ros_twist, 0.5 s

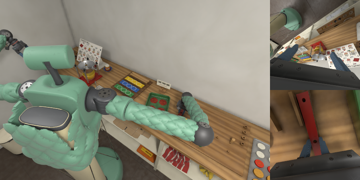R 401 -790 22, 0 0 -100, 44 90 0, 28. L 519 638 424, 12 -41 -91, 96 29 0, 110. Base. Camera -454 -516 1098, 70 13 -70, 17 -99 -1

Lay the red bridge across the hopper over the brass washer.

right_twist: {linear: {x: 0.002, y: 0.003, z: 0.063}, angular: {x: 0.00, y: 0.00, z: 0.00}}
right_gripper: {position: 0.000}
left_twist: {linear: {x: 0.000, y: -0.001, z: 0.000}, angular: {x: 0.00, y: 0.00, z: 0.00}}
left_gripper: {position: 0.110}
cmd_vel: {linear: {x: 0.000, y: 0.000}, angular: {z: 0.000}}
